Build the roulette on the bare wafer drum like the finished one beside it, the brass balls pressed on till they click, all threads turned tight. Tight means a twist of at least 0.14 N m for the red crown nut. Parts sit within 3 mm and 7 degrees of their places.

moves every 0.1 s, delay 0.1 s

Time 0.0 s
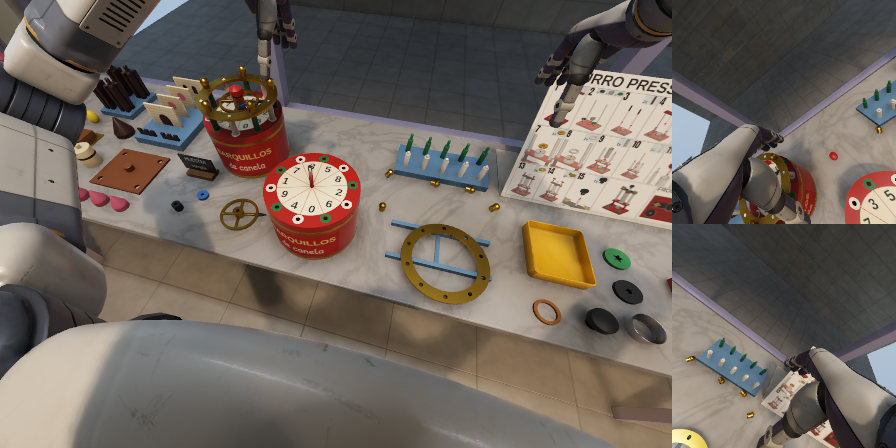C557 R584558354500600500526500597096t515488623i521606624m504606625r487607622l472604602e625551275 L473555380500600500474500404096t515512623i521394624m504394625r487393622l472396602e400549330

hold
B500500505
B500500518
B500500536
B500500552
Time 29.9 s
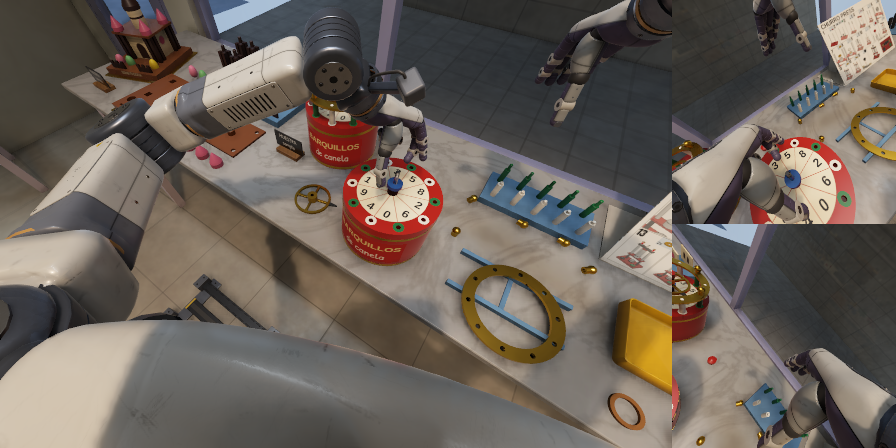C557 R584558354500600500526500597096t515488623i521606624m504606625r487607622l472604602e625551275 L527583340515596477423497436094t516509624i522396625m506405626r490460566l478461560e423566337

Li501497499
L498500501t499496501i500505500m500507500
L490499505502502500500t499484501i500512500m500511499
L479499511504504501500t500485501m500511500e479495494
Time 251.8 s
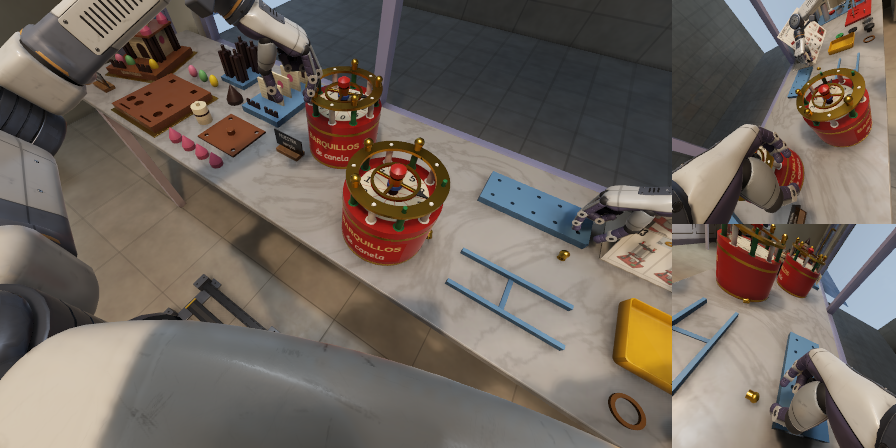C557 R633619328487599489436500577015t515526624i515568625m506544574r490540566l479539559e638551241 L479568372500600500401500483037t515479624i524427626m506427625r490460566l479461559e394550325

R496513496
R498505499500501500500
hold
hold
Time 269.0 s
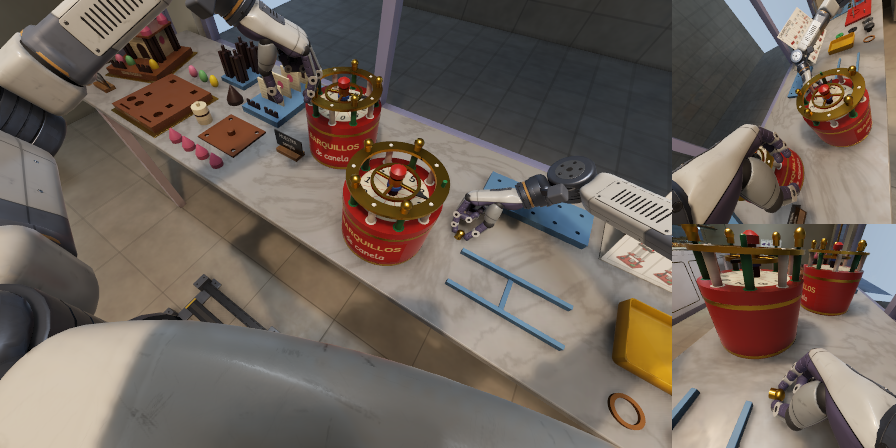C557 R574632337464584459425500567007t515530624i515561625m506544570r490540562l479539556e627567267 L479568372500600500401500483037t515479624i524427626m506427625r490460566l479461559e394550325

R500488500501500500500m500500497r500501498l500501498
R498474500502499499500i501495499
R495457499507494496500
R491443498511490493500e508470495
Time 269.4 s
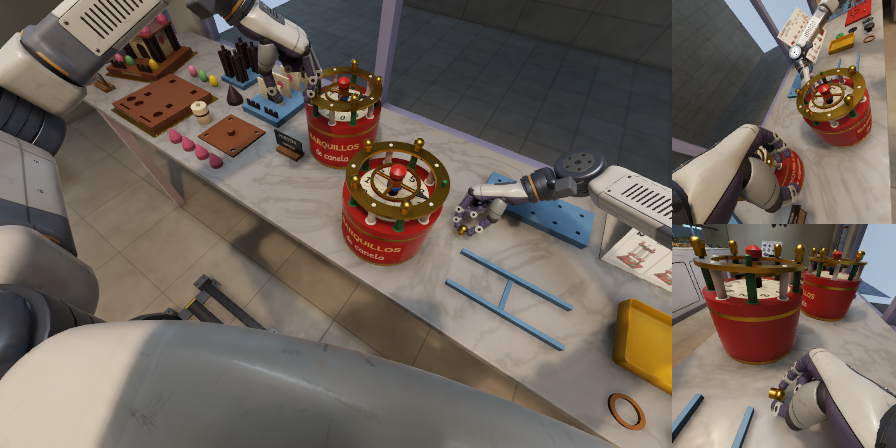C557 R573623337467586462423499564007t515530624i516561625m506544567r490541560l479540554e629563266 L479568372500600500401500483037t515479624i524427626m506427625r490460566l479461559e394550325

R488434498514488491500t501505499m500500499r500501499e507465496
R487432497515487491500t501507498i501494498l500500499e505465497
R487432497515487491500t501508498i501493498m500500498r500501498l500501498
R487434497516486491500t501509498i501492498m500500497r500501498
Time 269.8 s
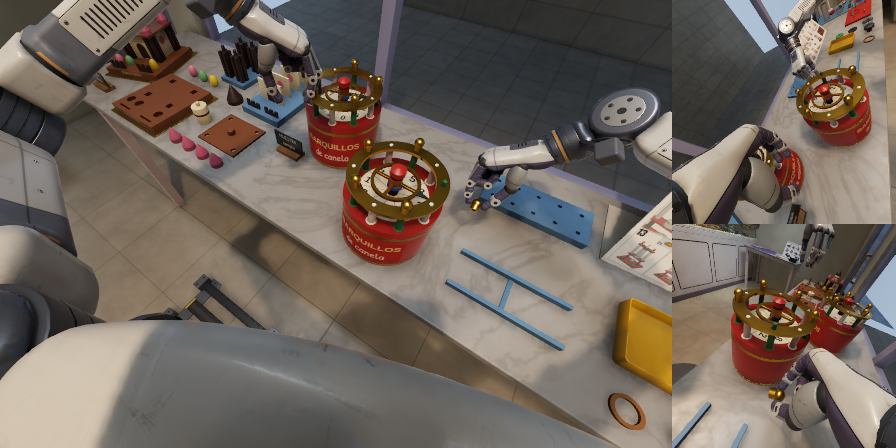C557 R568595337485596477413498549007t515531624i516561625m506544566r490542559l478541554e631549264 L479568372500600500401500483037t515479624i524427626m506427625r490460566l479461559e394550325

R483442495521483490500t501510497i501491497r500501498l500501498
R478453493527479490500t501511497i501490497m500501498r499501498e501480496
R475472492532476492500e503489492
R475489492534475494500m500501499l500500499
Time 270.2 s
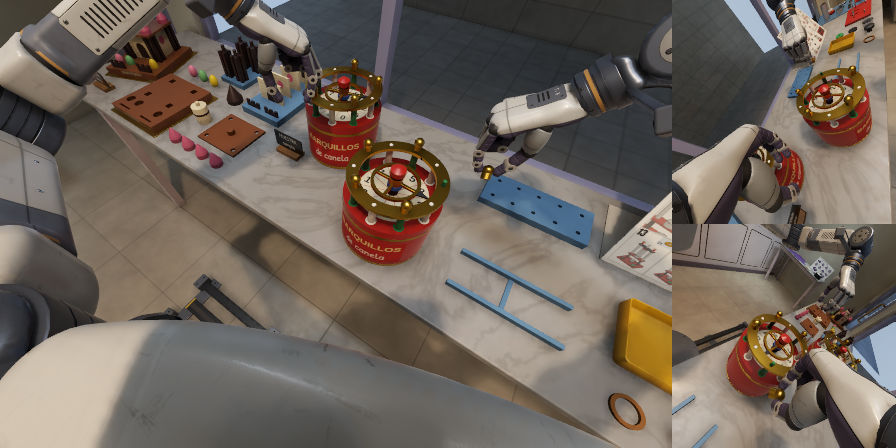C557 R561576336500599512402498522006t515531624i516561625m507545564r490543557l478542552e632542262 L479568372500600500401500483037t515479624i524427626m506427625r490460566l479461559e394550325

R476501492535474497500
R479503493535474500500
R481503494535475503500
R483504495533476505500
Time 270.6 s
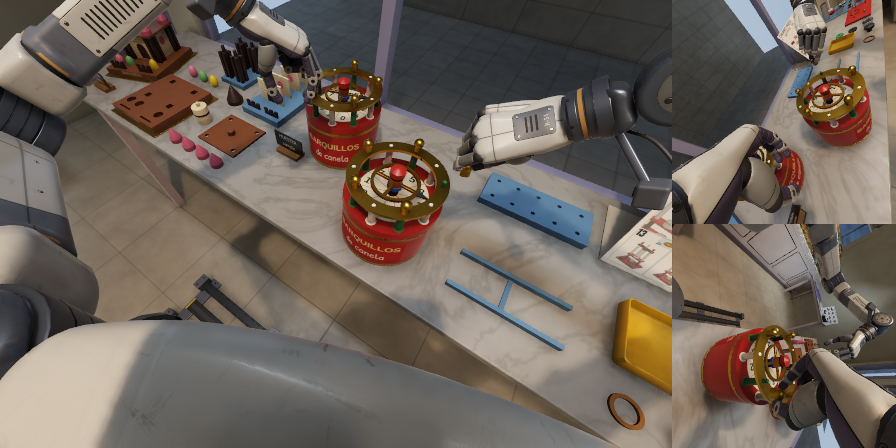C557 R551576334489581557401498484007t515531624i515561625m507545563r489543556l478542551e635548255 L479568372500600500401500483037t515479624i524427626m506427625r490460566l479461559e394550325

R489510496524482504500e504518484
R494516498514489503500e502513490
R497512500506495501500t501509498i501492498r500500499
Rt501505499i501495499
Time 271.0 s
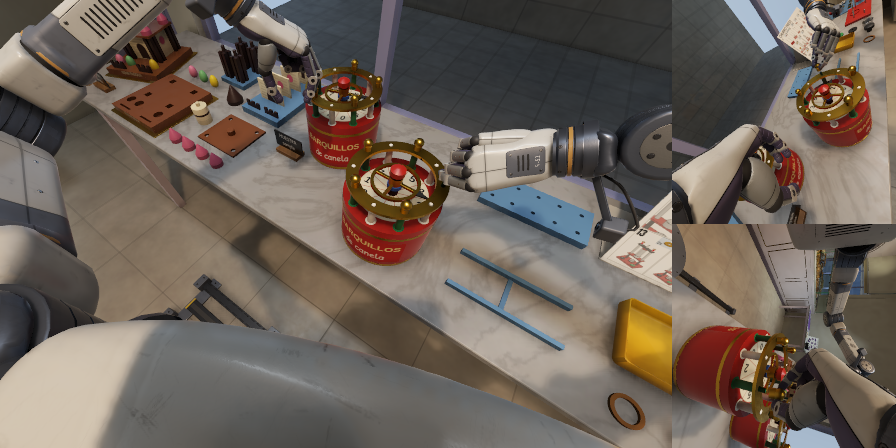C557 R547579334475565571406500466007t515531624i515561625m507545563r489543556l478542551e636553251 L479568372500600500401500483037t515479624i524427626m506427625r490460566l479461559e394550325

R500500500500500500500t501504499i501496499m500499501r500500501l501500501
Rm500499502r500499502l501499502
Rt500504499m500499503r500499503
Rl501499502
hold
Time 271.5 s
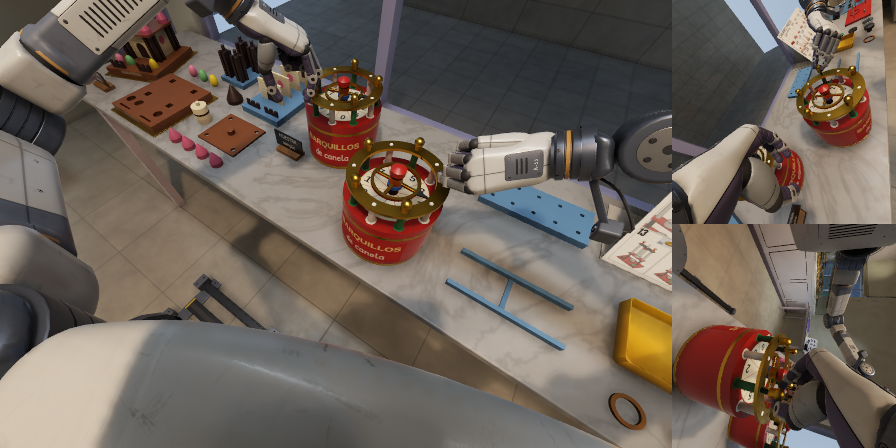C557 R547580334474565572406500466007t516531624i516561626m507544566r490542559l479540553e636554250 L479568372500600500401500483037t515479624i524427626m506427625r490460566l479461559e394550325

R501500499
R501500498
R501501499
R500503500
R500505500
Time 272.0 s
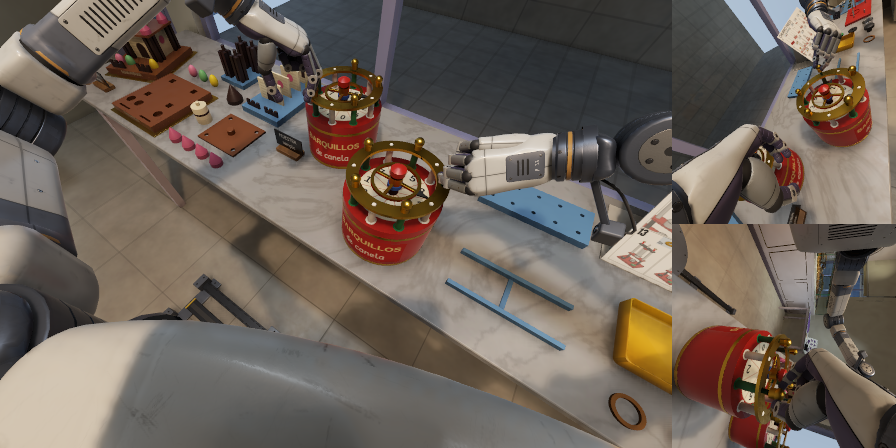C557 R547580334474565572406500466007t516531624i516561626m507544566r490542559l479540554e636554250 L479568372500600500401500483037t515479624i524427626m506427625r490460566l479461559e394550325

R500506500
R500506500
R500506500
R500505500
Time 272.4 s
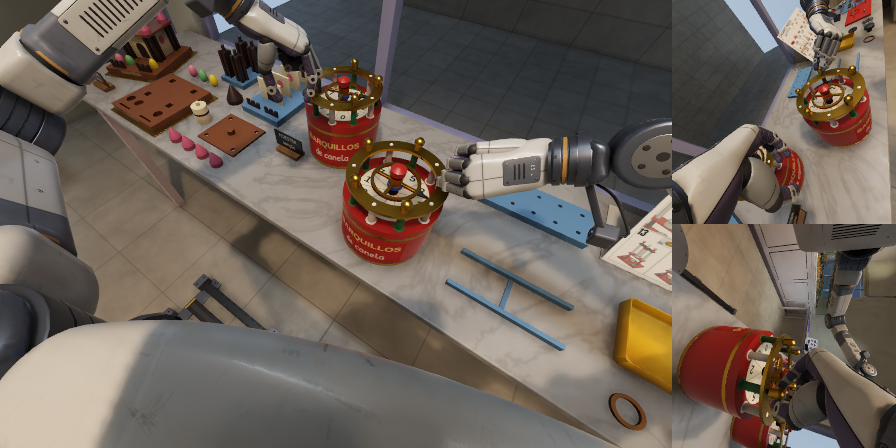C557 R547582334474565572406500466007t516531624i516561626m507544566r490542559l479540554e636555250 L479568372500600500401500483037t515479624i524427626m506427625r490460566l479461559e394550325

hold
Rt501505499m500500501
Rt502506498i501494498
Rt502507498i501493498m500500499r500500499l500501499
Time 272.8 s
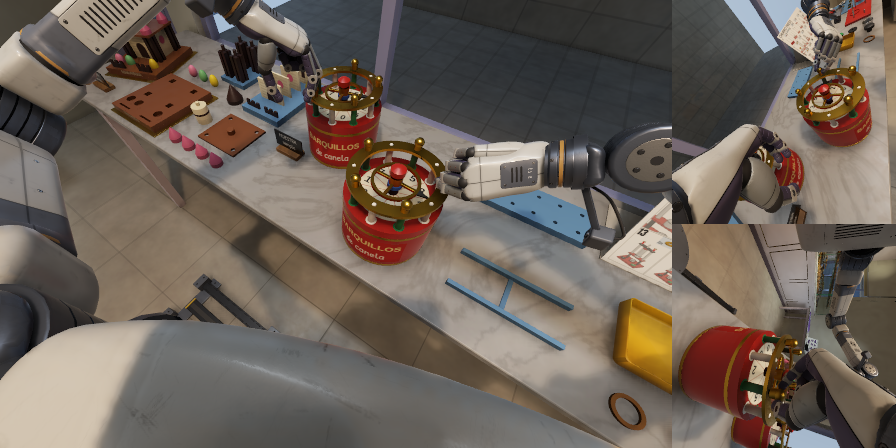C557 R547583334474565572406500466007t515531624i516561625m507544566r490542559l479540554e636555250 L479568372500600500401500483037t515479624i524427626m506427625r490460566l479461559e394550325

Rt502508498i501492498m500501498r500501498 Lt502499500i500498500
Rm500500497l500501498 Lt524488499i501485500m500491502r500501503l500500501
Rm500501498r500501498 Lt546468488i502462495m500465502r499497524l501502509
Rm500500498 Lt550448472i502444481m499443494r495463552l494484537
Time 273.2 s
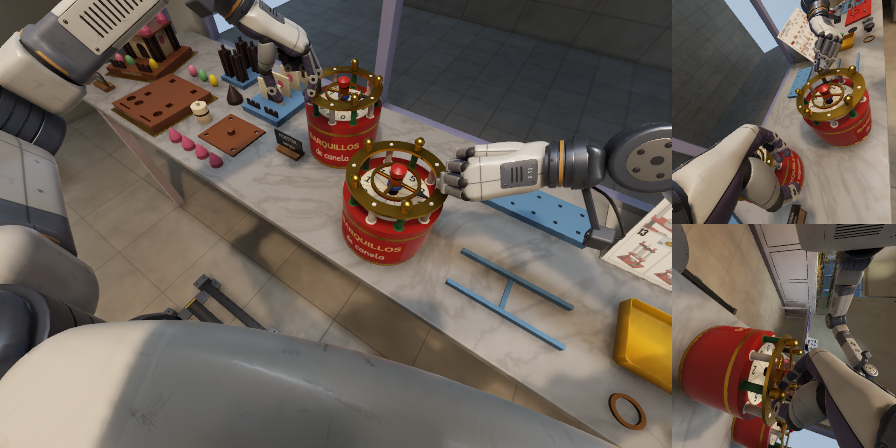C557 R547583334474565572406500466006t515531624i516561625m507545564r490543558l478541552e636555250 L479568372500600500401500483038t528474625i524419626m506422627r490461568l479461560e394550325

Lt527438458i502448474m498435478r493410538l484443541
Lt496445460i501470481m498458480r494404509l479419516
Lt487466474i500488490m499478483
Lt492488490i499499499l495471486
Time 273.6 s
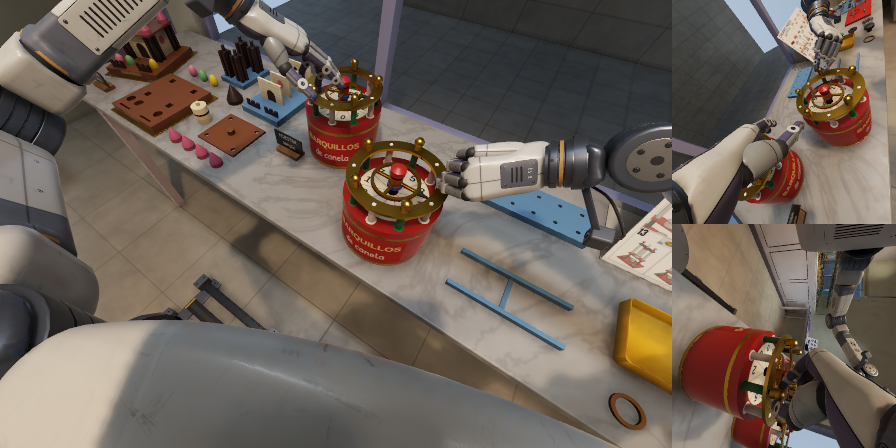C557 R547583334474565572406500466007t515531624i516561625m507545563r490543557l478542551e636555250 L479568372500600500401500483033t565405581i527361602m505353609r483372611l461397600e394550325

Lt497503503i494517514m499512509r500500501l500495496
Lt495519512i491548526m499557520r501534516l502515509
Lt484533513i492576523m500596496r505582504l509552512
Lt472543504i497574508m502587460r506589468l516574484
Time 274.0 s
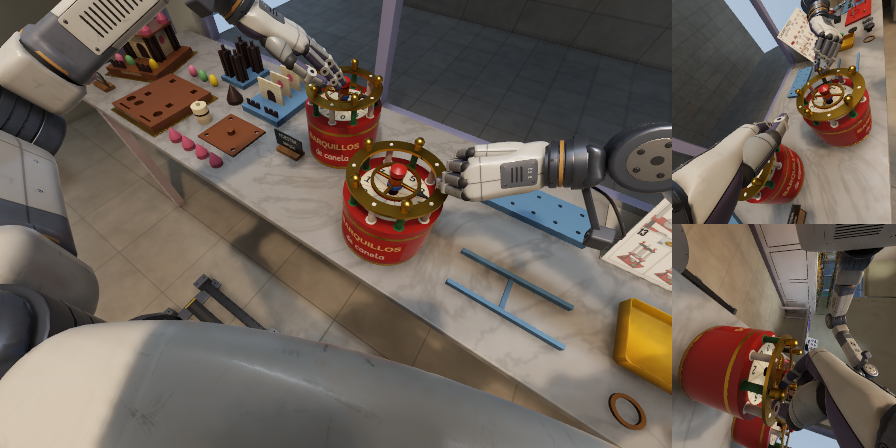C557 R547583334474565572406500466007t515531624i516561625m507545563r490543557l478542551e636555250 L479568372500600500401500483006t555409585i519390622m503387625r484382616l461392597e394550325

Lt471540496i500546498m504549453r505560451l515560461
Lt479527493r502520462l512526459
Li500505499
Lt496503496m500500495r501501493
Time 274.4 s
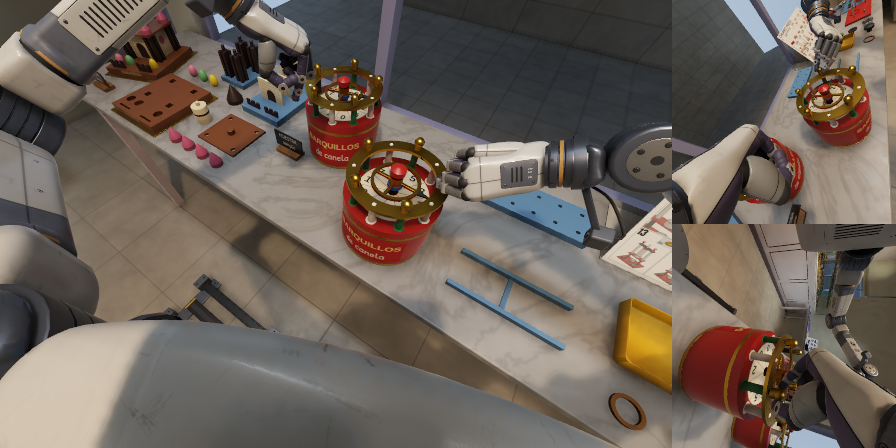C557 R547583334474565572406500466007t515531624i516561625m507545563r490543557l478542551e636555250 L479568372500600500401500483000t527451584i517449625m506456579r490460574l477461566e394550325

Rt501505499i500495499 L503500499500501499500t498502498i500503499r500500495l500500498
R500499500t500501500i500499500 L511501496499502497500i500501500
R500497500t500498500i500502500 L522501492499505495500
R500497500t500496500i500504500 L535502488498508492500
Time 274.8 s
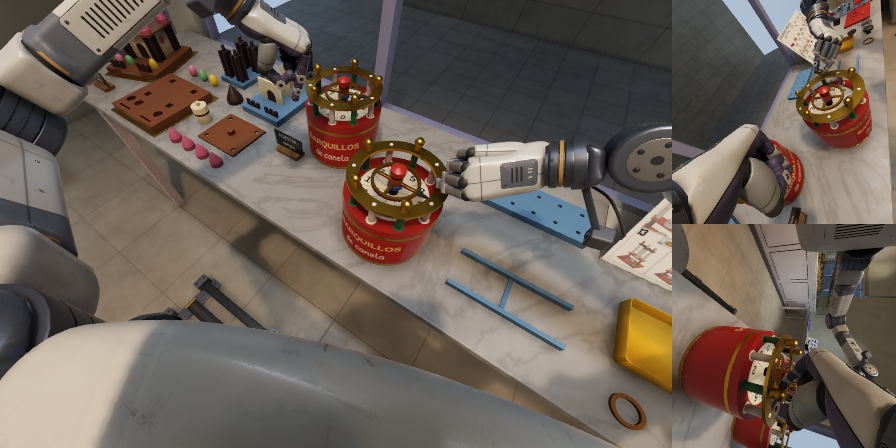C557 R547583334474565572406500466008t515530624i515562626m507545563r490543557l478542551e636555250 L482568371503600499401503485000t522456580i517452625m506456575r490460567l478461560e396551326

R500497500t500493500i500509500m500500502r500499501l500499501 L544503484498510489500
R500497500i500508500r500498503l500498504 L550503481497510487500e519512511
R501494500i500505500m500498507r500499503l500499503 L550504481497511487500e523514512
R503485500500501500500t500499500m500498508r500499507l501498503 L547506483496510488500e523515511
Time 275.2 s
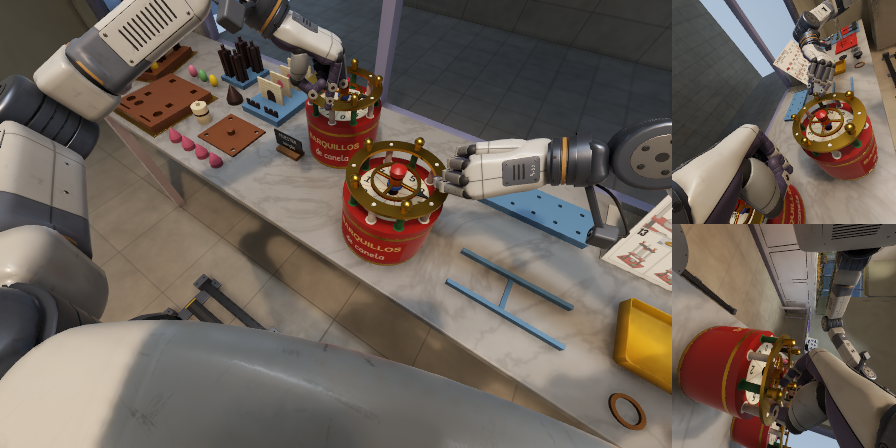C557 R547582333474565572406500466017t515524624i515569626m507545564r490542558l478540553e636554250 L498569365516599495401515497000t522456580i517453624m506456574r490460567l478461560e401555330

R513480499500504500500m500499507l501499504 L538510487496508490500
R532480497500510500500m499501505r500499505 L522514493498504494500
R549485495500515500500m499500502r500500502l500501503 L508514496
R558487494501518500500m500501502l500500502 L502508498500501499500
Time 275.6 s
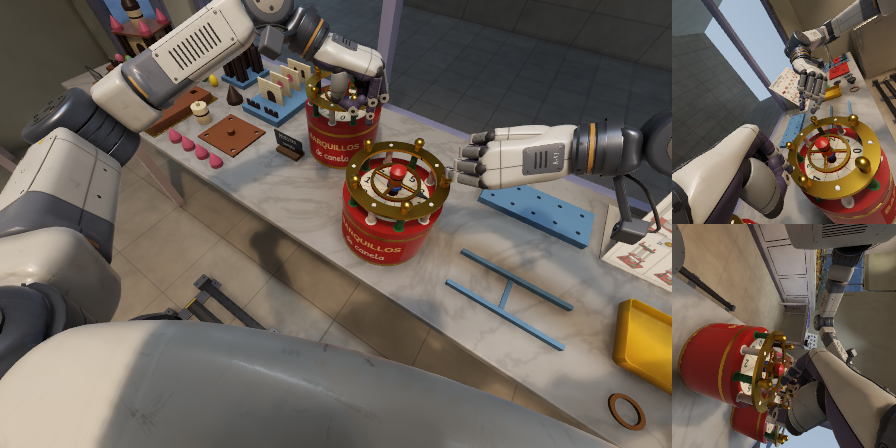C557 R556575333481565574403500475018t515523624i515571626m506543573r490540565l479539558e638551239 L514574359528595488404529507000t522456580i517453624m506456574r490460567l478461560e409562333

R559489495500518500500r500500501
R558489496500518500500 L500501501500500500500
R550491497500515500500
R538493498500512500500 L499500500
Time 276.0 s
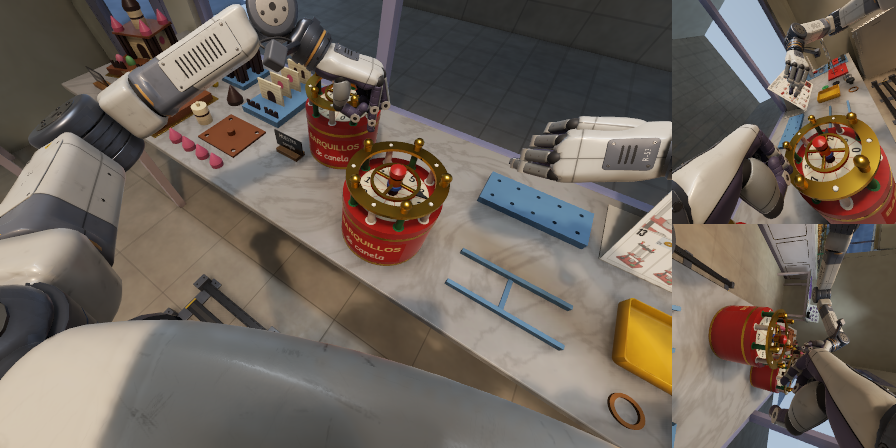C557 R578570331498565576400500497019t515523624i516571626m507544574r490540566l478539560e639549226 L514575359528595488405529507000t522456580i517453624m506456574r490460567l478461560e409562333

R524496498500507500500
R511498499500504499500
hold
R499500501500500500500
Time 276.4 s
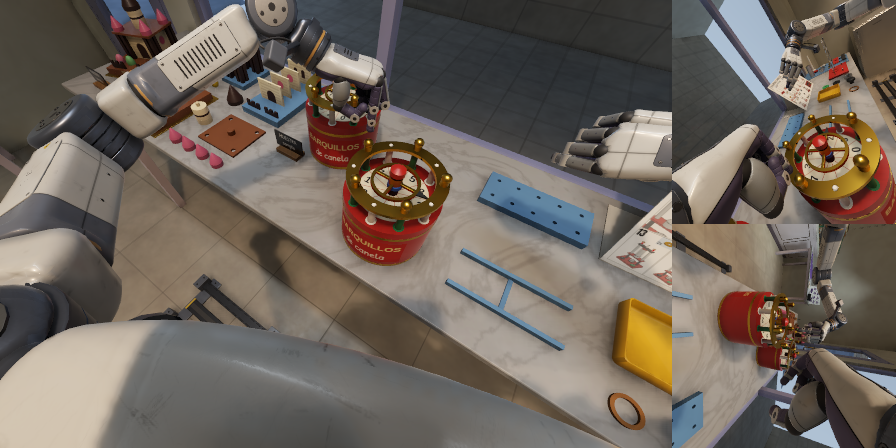C557 R590568330507565576400500509019t515523624i516571626m507544574r490540566l478539560e639548219 L514575359528595488405529507000t522456580i517453624m506456574r490460567l478461560e409562333

hold
R500500500
hold
L500503500
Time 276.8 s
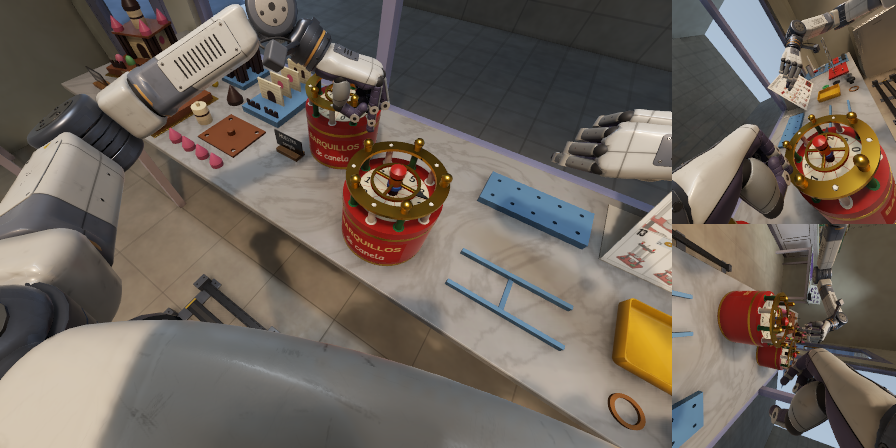C557 R590568330507565576400500509019t515523624i516571626m507544574r490540566l478539560e639548219 L514575359528595488405529507000t522456580i517453624m506456574r490460567l478461560e409562333

L501509499
L501515499
L500517499
L500515500
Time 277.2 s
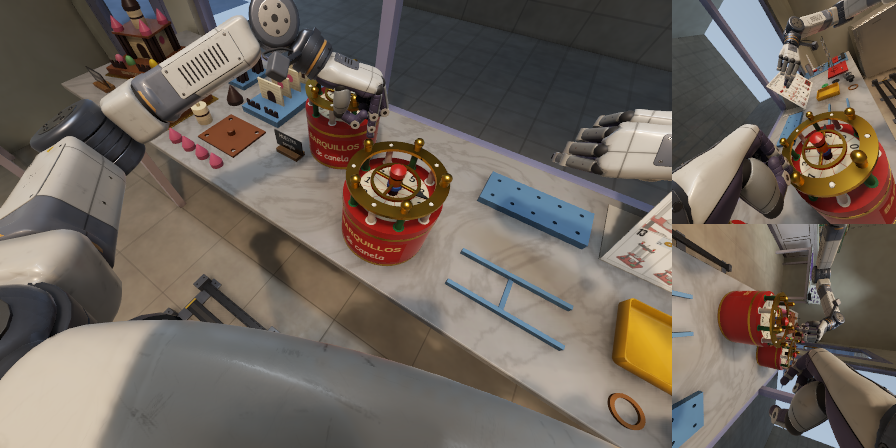C557 R590568330507565576400500509019t515523624i516571626m507544574r490540566l478539560e639548219 L514579358528595488405529507000t522456580i517453624m506456574r490460567l478461560e409564333

L500513500
L500516500
hold
hold
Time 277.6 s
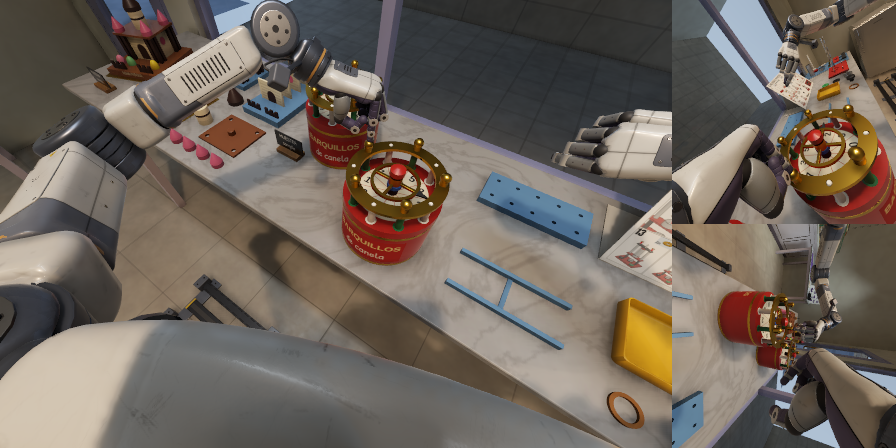C557 R590568330507564576400500509019t515523624i516571626m507544574r490540566l478539560e639548220 L515580359530595489405531507000t522456580i517452625m506456574r490460567l478461560e409566333

L500504501
L499493499
L496484487e493488499
L491479470
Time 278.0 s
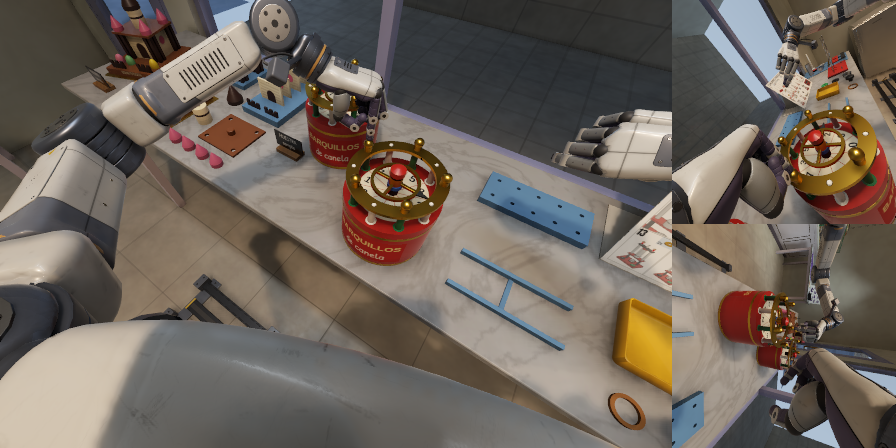C557 R590568330507565576400500509019t515523624i516571626m507544574r490540566l478539560e639548218 L514577356528595488405529507000t522456580i517452624m506456574r490460567l478461560e408564332

L486485454
L484495448
L487506458
L491514473
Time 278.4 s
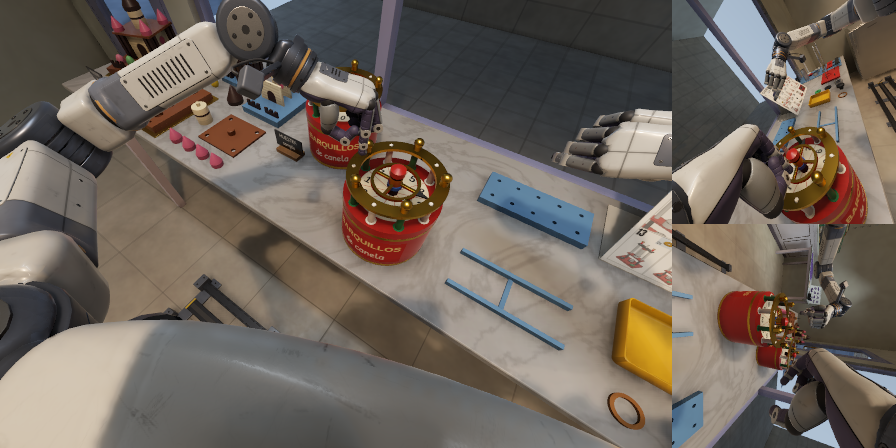C557 R590568330507564576400500509019t515523624i516571626m507544574r490540566l478539560e639548219 L508575338528595489405529507000t522456580i517453624m506456574r490460567l478461560e398562326

L496518488
L499518496
L500516500e497503497
L500515500
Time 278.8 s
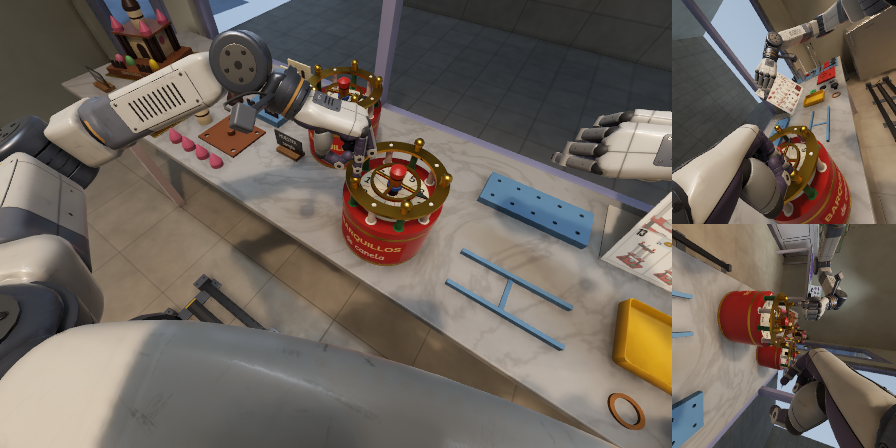C557 R590568330507565576400500509019t515523624i516571626m507544574r490540566l478539560e639548219 L507580335529595489405530507000t522456580i517453624m506456574r490460567l478461560e395564324

L500516501
hold
hold
hold
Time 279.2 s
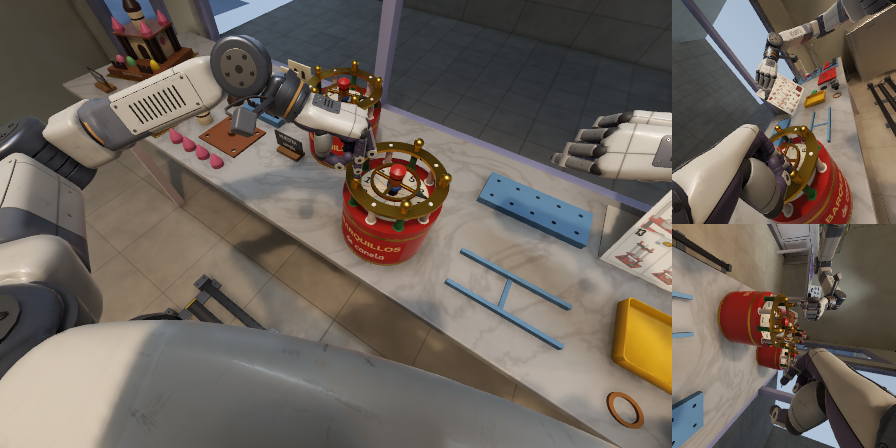C557 R590568330507564576400500509019t515523624i516571626m507544574r490540566l478539560e639548219 L507581335530595489405531507000t522456580i517452625m506456574r490460567l478461560e394564324

L499504501
L501493500
L513484492
L526479482
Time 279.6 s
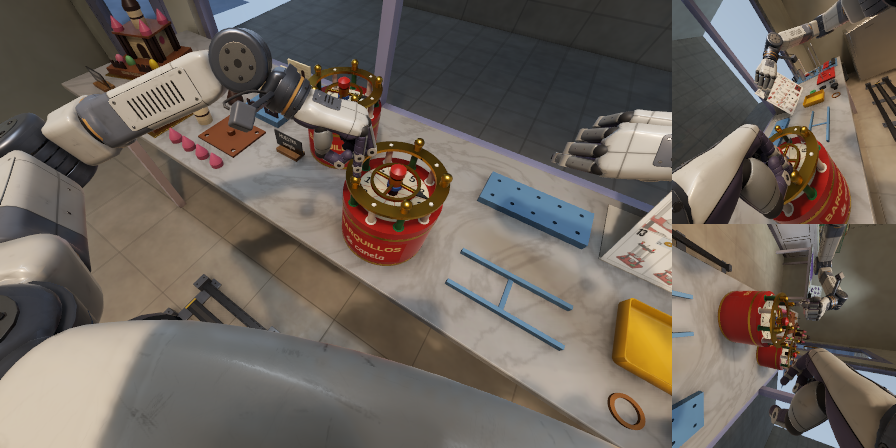C557 R590568330507565576400500509019t515523624i516571626m507544574r490540566l478539560e639548219 L509577333528595488405529507000t522456580i517453624m506456574r490460567l478461560e396563325

L539485472
L544495469
L537506475e532497517
L524514484
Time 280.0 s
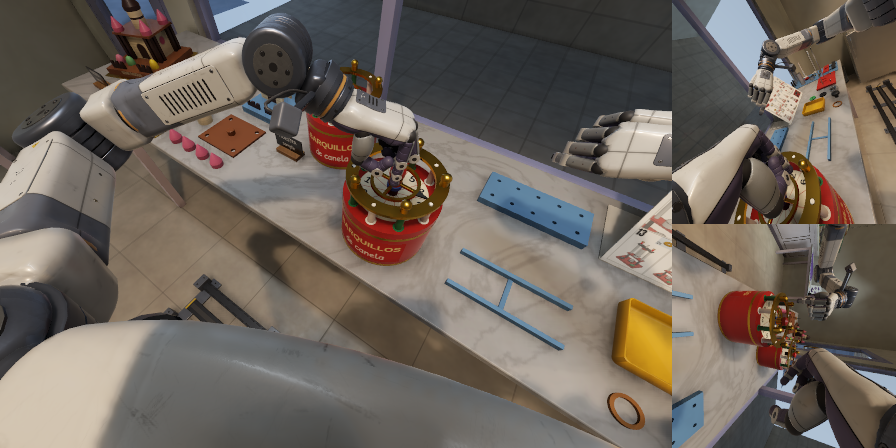C557 R590568330507565576400500509019t515523624i516571626m507544574r490540566l478539560e638548219 L524575323528595488404529507000t522456580i517453624m506456574r490460567l478461560e410561334

L510518492
L502518497
L500516500
L500515501
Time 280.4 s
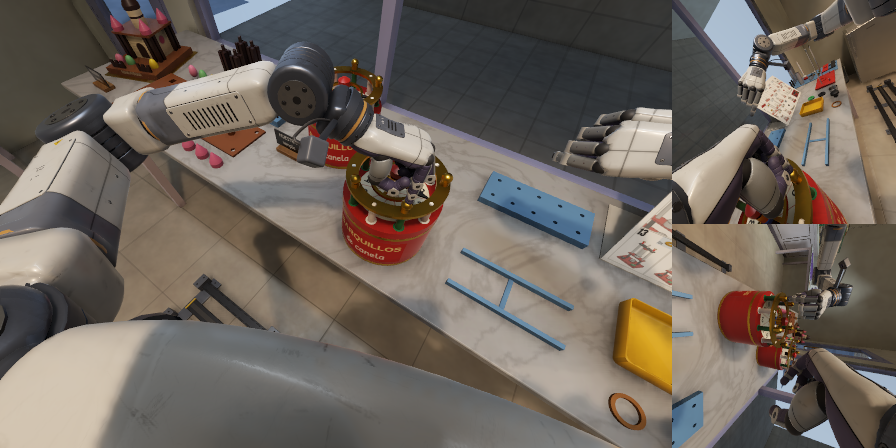C557 R590568330507564576400500509019t515523624i516571626m507544574r490540566l478539560e639548219 L527580321529595488405530507000t522456580i517453624m506456574r490460567l478461560e412563334

L499516501
hold
hold
hold
L500504502
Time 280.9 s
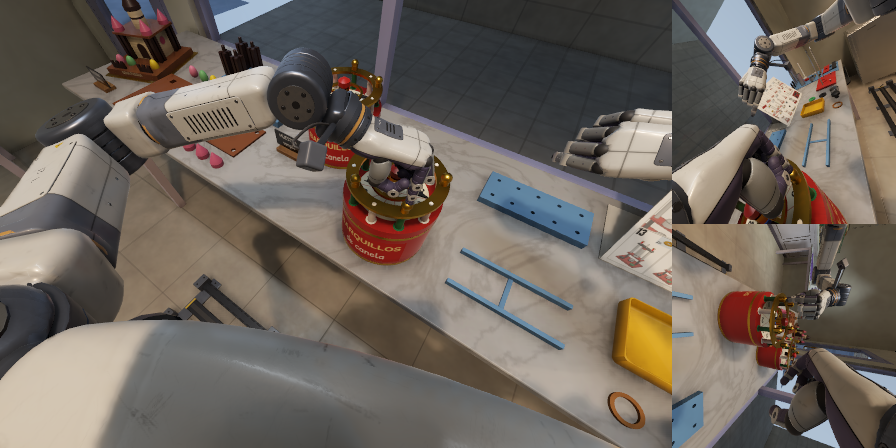C557 R590568330507564576400500509019t515523624i516571626m507544574r490540566l478539560e639548220 L527580321530595489405531507000t522456580i517452625m506456574r490460567l478461560e411564334

L502493503
L513484511
L525479519
L537485527i500499500
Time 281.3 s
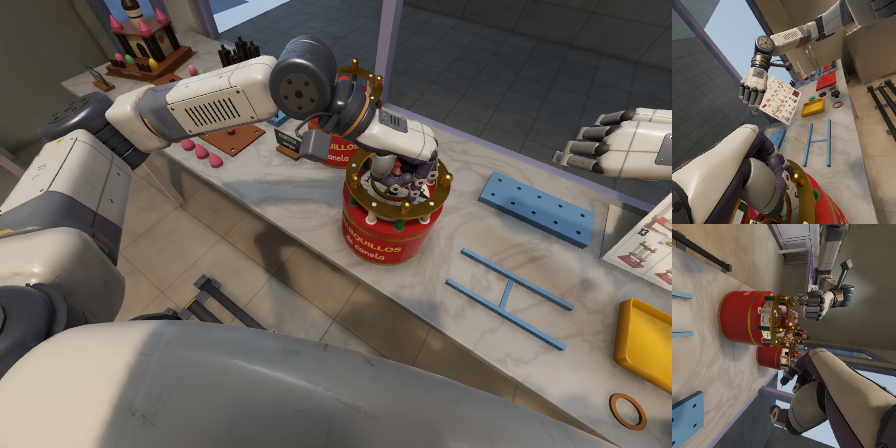C557 R590568330507565576400500509019t515523624i516571626m507544574r490540566l478539560e639548219 L529577322528595488405529507000t522456580i517453624m506456574r490460567l478461560e414562335

L543495532e543493513
L536507527e533499508
L523514518i500498501
L509517508i500498501
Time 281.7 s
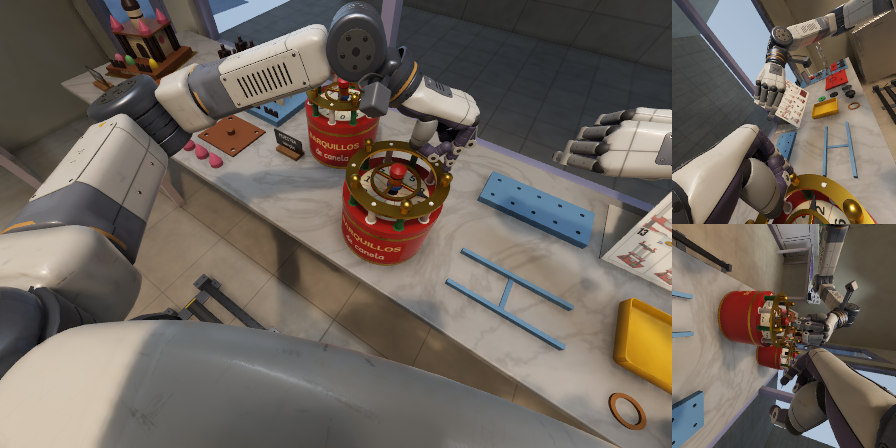C557 R590568330507565576400500509019t515523624i516571626m507544574r490540566l478539560e638548219 L545575334528595488404529507000t521456580i518454624m506456574r490460567l478461560e431560340

L502517503
L500517500i499499500
L500516500
L499516500
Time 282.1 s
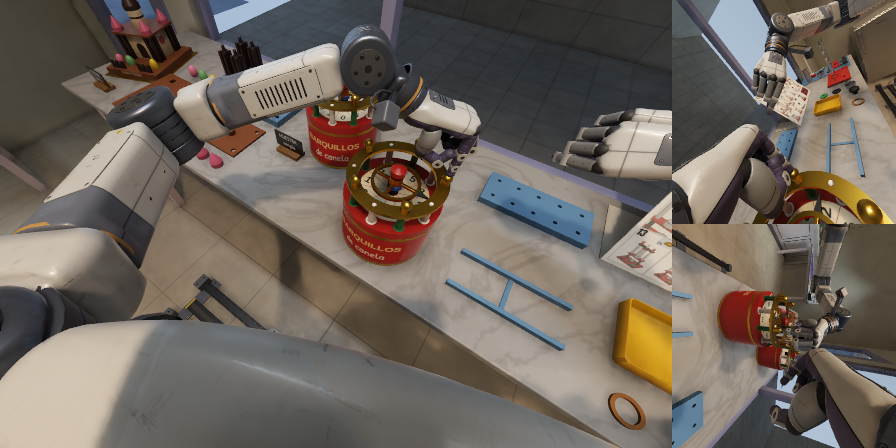C557 R590568330507564576400500509019t515523624i516571626m507544574r490540566l478539560e639548219 L547580336529595488405530507000t521456580i518452625m506456574r490460567l478461560e432563340

L499515501i500502500
Li500503499
Li500502499
L500513501
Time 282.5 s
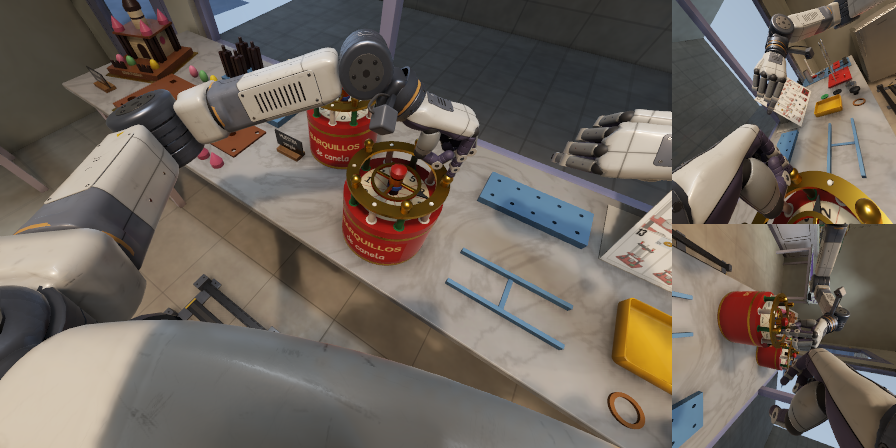C557 R590568330507564576400500509019t515523624i516571626m507544574r490540566l478539560e639548219 L547580336530595489405531507000t521456580i517452624m506456574r490460567l478461560e432564340

L499504501i500498501
L498493503i500500501
L495484515i500498501
L490479530
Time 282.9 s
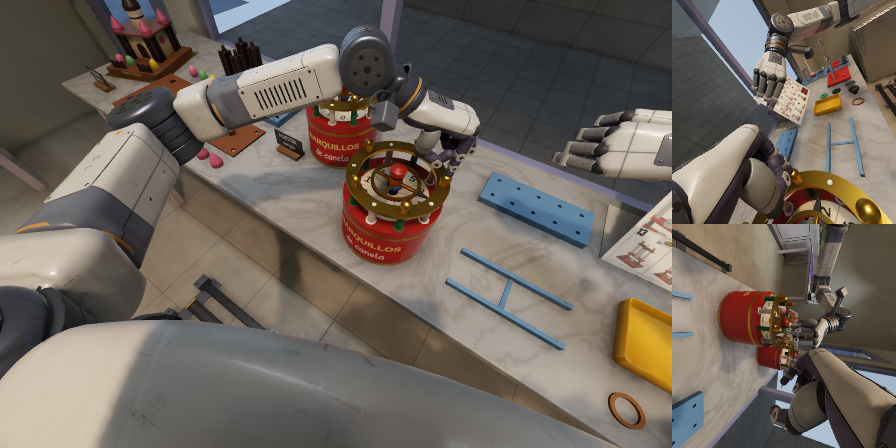C557 R590568330507565576400500509019t515523624i516571626m507544574r490540566l478539560e639548219 L547579336528595488405529507000t521456580i517453624m506456574r490460567l478461560e432563340

L485485544
L482495550
L485507542
L491514528e498504499
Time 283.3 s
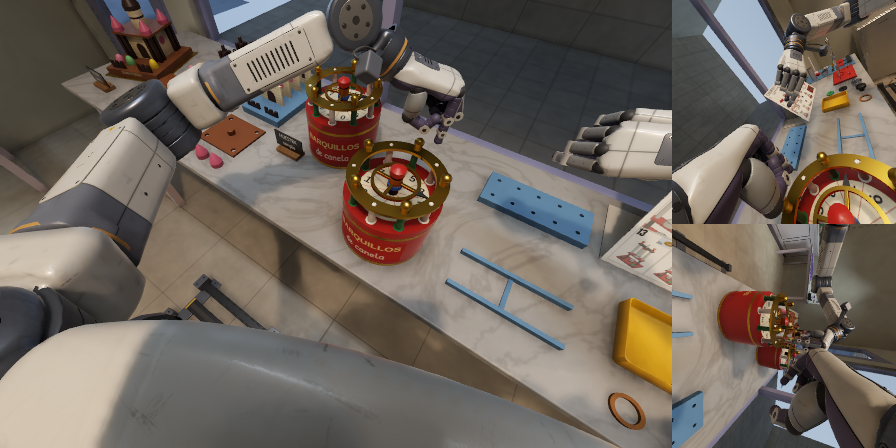C557 R590568330507564576400500509019t515523624i516571626m507544574r490540566l478539560e639548219 L541574354528595488405529507000t521456580i517452625m506456574r490460567l478461560e431562340

L496518512
L499518503
L500517500
L500515500
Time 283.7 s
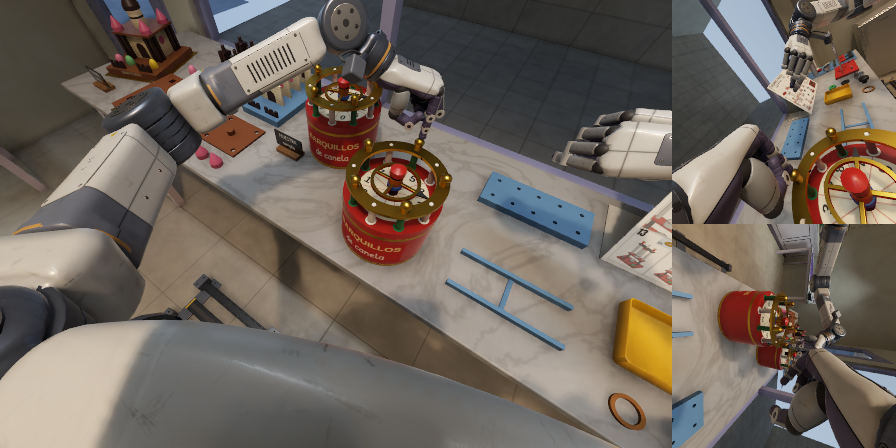C557 R590568330507564576400500509019t515523624i516571626m507544574r490540566l478539560e639548219 L539580359529595488405530507000t521456580i517452625m506456574r490460567l478461560e430564340

L499515501
L500515501i500501500
hold
Li500502499
